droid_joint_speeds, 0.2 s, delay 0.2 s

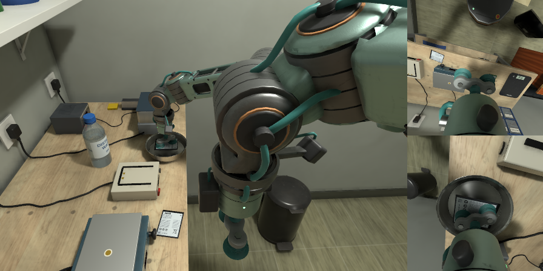R joints 100 28 -11 39 -12 -59 44, 647 -566 43, -1 0 -100, 89 46 -1, 0. L joints 141 -10 52 80 50 -57 3, 516 -42 313, 0 0 -100, 0 100 0, 40. Torso joints 702. Camera 577 150 619, -7 -80 -60, -100 7 3

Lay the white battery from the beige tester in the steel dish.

[-0.09, 0.02, 0.06, -0.06, 0.00, 0.04, -0.01, 1.00, 0.00, 0.00, 0.00, -0.01, 0.00, 0.00, 0.00, 0.00, 0.000]
